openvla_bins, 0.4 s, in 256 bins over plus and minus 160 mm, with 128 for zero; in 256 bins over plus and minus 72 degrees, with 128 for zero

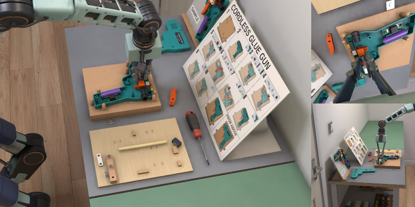R -48 -92 1425, -8 47 88, -98 14 -16, 15. Base. Camera 1880, 3 -68 -73

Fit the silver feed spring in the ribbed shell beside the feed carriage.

128 130 131 128 128 128 18 128 128 128
